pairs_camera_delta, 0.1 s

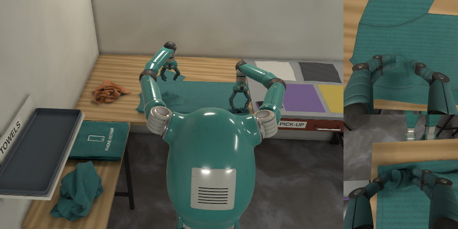R 402 -45 2004, -3 99 10, -100 -3 4, 50, tips 0 -35 145, 12 33 146, -12 33 146. L -11 -228 2126, -1 68 73, 100 4 -3, 40, tips 0 29 145, 12 -28 147, -12 -29 147. Base. Camera 2074, 0 -78 -63

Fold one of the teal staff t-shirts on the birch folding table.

R: position x=+2 y=-18 z=-6 rotation rx=+4.4 ry=+0.1 rz=+0.0 grip=+1 thumb thumb_x=+0 thumb_y=+0 thumb_z=+0 index index_x=+0 index_y=+0 index_z=+0 middle middle_x=+0 middle_y=+0 middle_z=+0 | L: position x=+0 y=+0 z=+0 grip=+1 thumb thumb_x=+0 thumb_y=+0 thumb_z=+0 index index_x=+0 index_y=+0 index_z=+0 middle middle_x=+0 middle_y=+0 middle_z=+0 | base forward=+0 left=+0 turn_left=+0.0
